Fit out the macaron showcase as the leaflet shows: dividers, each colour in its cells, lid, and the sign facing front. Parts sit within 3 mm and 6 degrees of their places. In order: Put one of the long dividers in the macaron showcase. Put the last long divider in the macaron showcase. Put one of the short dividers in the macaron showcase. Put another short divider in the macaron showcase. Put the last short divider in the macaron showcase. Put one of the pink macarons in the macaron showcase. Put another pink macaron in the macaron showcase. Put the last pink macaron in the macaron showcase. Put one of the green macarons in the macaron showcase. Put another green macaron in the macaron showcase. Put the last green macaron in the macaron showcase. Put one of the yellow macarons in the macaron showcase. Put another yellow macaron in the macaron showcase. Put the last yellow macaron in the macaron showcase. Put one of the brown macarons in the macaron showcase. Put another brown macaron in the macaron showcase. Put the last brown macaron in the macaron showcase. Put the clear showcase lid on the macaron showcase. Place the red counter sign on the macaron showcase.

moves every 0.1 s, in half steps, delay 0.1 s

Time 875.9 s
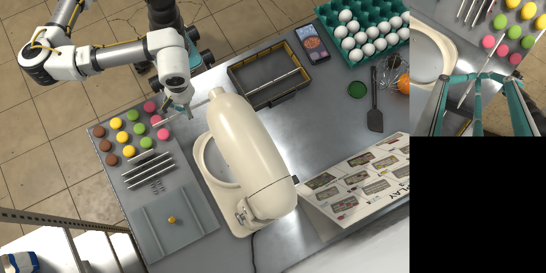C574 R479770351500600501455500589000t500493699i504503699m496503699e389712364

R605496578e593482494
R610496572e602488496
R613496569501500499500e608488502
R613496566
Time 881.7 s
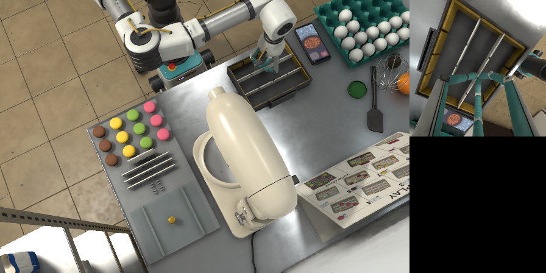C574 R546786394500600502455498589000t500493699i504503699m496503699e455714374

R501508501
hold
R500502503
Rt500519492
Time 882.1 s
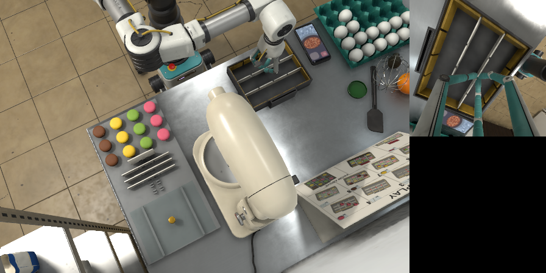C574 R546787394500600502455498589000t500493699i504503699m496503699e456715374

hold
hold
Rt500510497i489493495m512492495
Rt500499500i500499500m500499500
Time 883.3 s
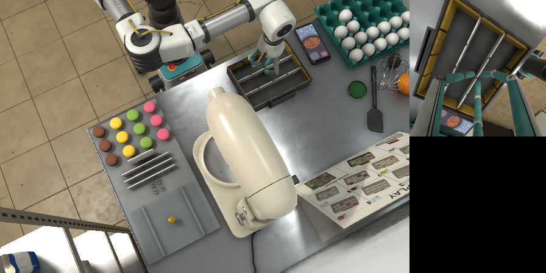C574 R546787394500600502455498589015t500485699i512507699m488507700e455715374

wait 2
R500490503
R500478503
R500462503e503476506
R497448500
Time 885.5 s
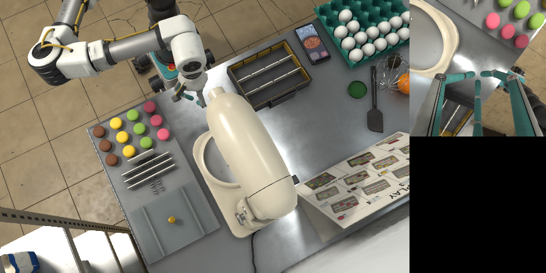C574 R485771357501600501455499589015t500486699i512507699m488507700e393710364

R429500391499500501500
R432498388
R433496386
R433496386e483504503
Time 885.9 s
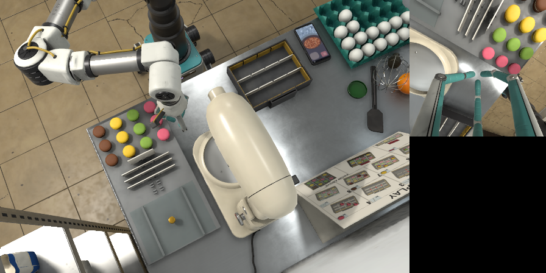C574 R471771338500600501455499589015t500486699i512507699m488507700e384713365

R435498385
R436498386
R439500392496500502500
R442508400
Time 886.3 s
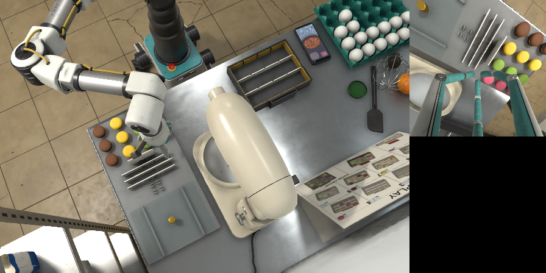C574 R459771317500600502455499589015t500486699i512507699m488507700e382714365

R452520420
R465532440
R479538467e501514499
R491540486
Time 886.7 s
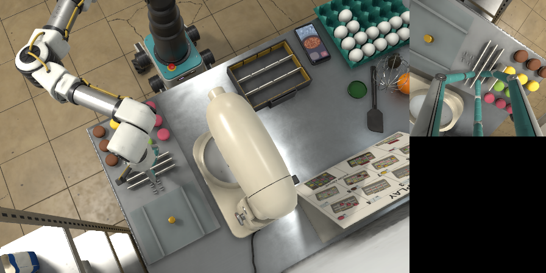C574 R450774302500600501455499589015t500486699i512507699m488507700e384717364

R497536497
R500528503
R500520503
R502512504
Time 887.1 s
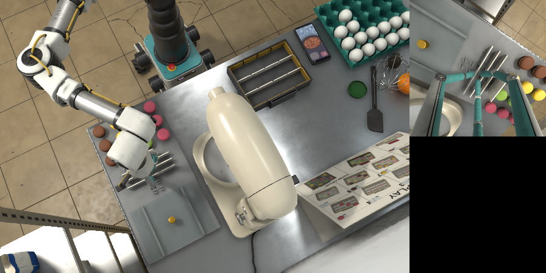C574 R449781299500600500455500589015t500486699i512507699m488507700e384719364

R502506504
hold
hold
hold
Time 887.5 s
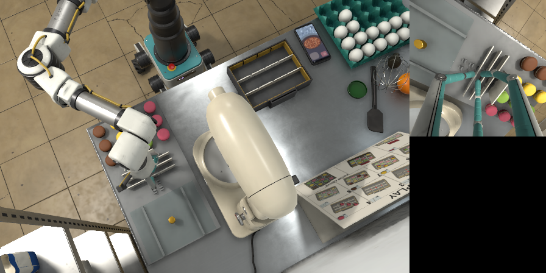C574 R449783299500600500455500589015t500486699i512507699m488507700e383720364

R502506504
R502516504
R502522504
R503522503
R501516501
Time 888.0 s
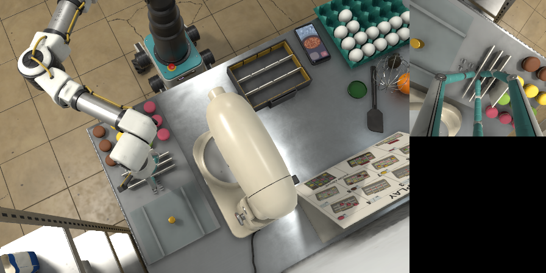C574 R449786299500600500455500589015t500486699i512507699m488507700e383721364

R500512503
R500506503
hold
hold
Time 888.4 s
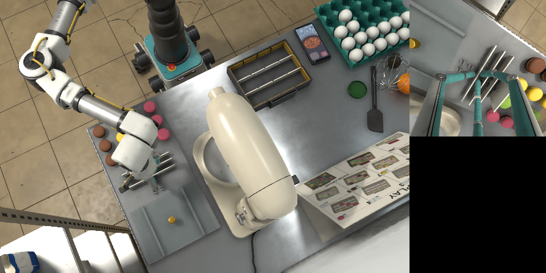C574 R449789299500600500455500589015t500486699i512507699m488507700e383722364

hold
Rt500504500i496498500m505497500
hold
Rt500504500i496498500m505497500
Rt500504500i496497500m505496499
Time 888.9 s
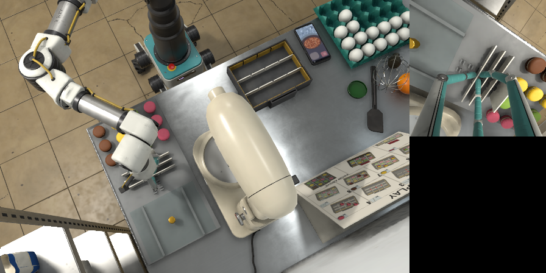C574 R449789299500600500455500589008t500490699i509505699m491506700e383722364

Rt500505500i496497500m505496499
Rt500499500i500499500m505495499
Rt500506497i492495496m509493495
Rt500514494i483489491m517488491
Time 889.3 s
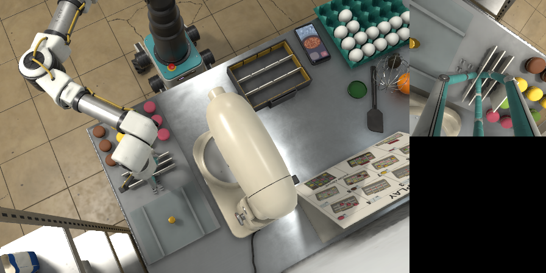C574 R449789300500600500455500589004t500491700i507505700m495506700e383722364

Rt500520492i477486488m522486488
hold
Rt500518493
hold
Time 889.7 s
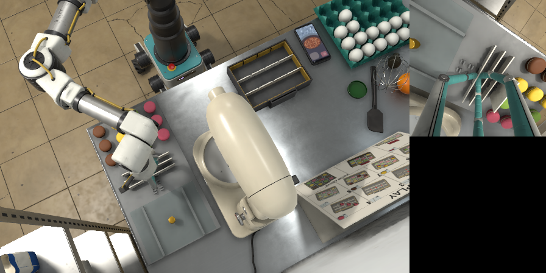C574 R449789299500600500455500589000t500493699i505503698m497503698e383722364

hold
R502490504
R502482504
R502466504
R500450506
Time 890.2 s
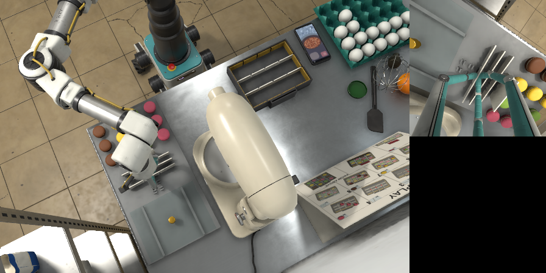C574 R449788299500600500455500589000t500493699i505503698m497503698e383722364

R502430507500502500500e506470503
R509416517500506500500
R526424549500516500500
R544444582500526500500
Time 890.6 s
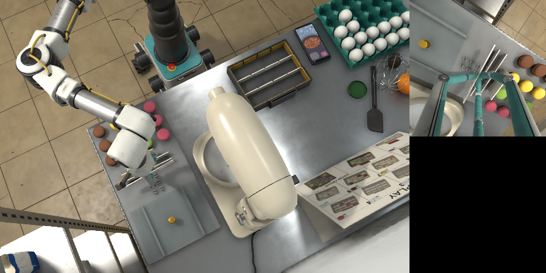C574 R449778300500600500456500590000t500493699i505503698m497504698e384717364

R558468605501536499500
R562482615501542499500e492492503
R564492616503544500500e499492501
R562494615503546500500e501490501
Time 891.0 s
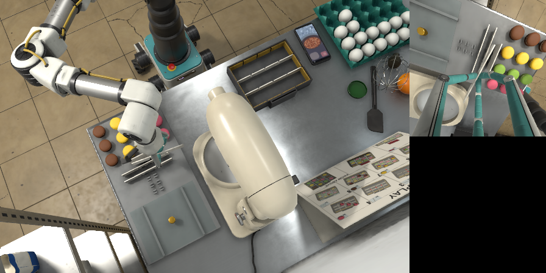C574 R458771316500600500474501597000t500493699i505503698m497504698e382714365

R561496611504546498500e506492500
R558496605503546497500e508488500
R558496603503546497500
R556496598501546499500
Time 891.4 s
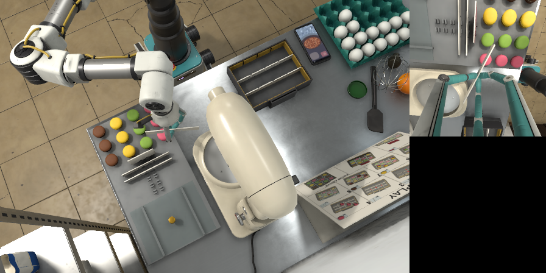C574 R469770335501600500502500600000t500493699i505503698m497504698e383712366

R557496597501546499500
R562496592501548499500
R570496587501548499500
R579496576501546499500
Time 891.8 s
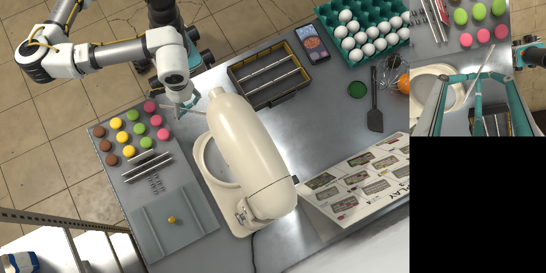C574 R479770352502600500530500595000t500493698i505503698m497504698e388710365

R590496565501546499500e575480493
R598496556501546499500e583476495
R607496550500546497500e592476498
R612494547500546497500e601482503
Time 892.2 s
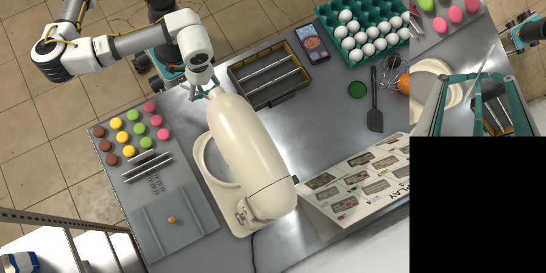C574 R494770364502600500555499583000t500493699i505503698m497504698e402706364

R616496548500546497500e606486509
R621496549500546497500e612488514
R619498548500542497500e613490520
R614498548499538499500e609490527
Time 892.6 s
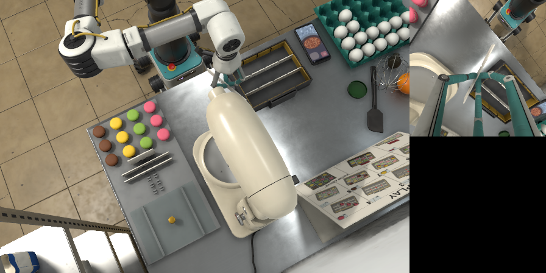C574 R515769372503600499577498564000t500493699i505503698m497504698e421702365

R598502542499530499500e593496526
R581506534499522499500e576500524
R555516523500512497500e547506514
R535526516500506497500e526516505
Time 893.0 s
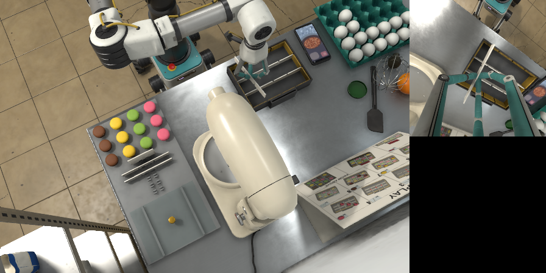C574 R533770379503600498588498548000t500493698i505503698m497504698e439701370

R516528509
R506526505
R502520504499500499500
R500514503
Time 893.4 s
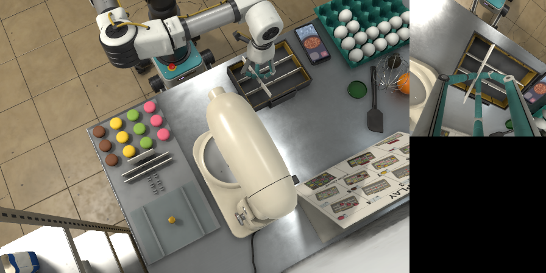C574 R537775380504600498589497545000t500493698i505503698m497504698e443703371

hold
R500502503
hold
hold
